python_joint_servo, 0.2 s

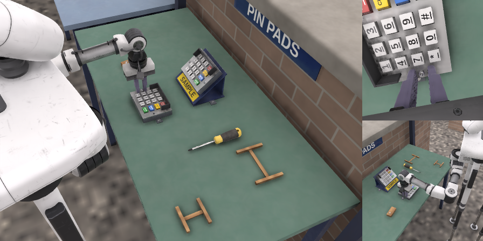R joints -95 89 84 110 -91 -95 90, 602 299 37, 1 0 -100, -97 26 -1, 18. Torso joints 627. Base. Camera 107 -564 913, 43 53 -73, 78 -62 1
arm.servo_j([-1.653, 1.549, 1.469, 1.923, -1.588, -1.664, 1.563])
arm.gripper.move(0.018)
torso.move(0.627)
base.move(0.000, 0.000, 0.000)

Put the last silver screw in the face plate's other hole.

arm.servo_j([-1.651, 1.560, 1.452, 1.917, -1.603, -1.677, 1.561])
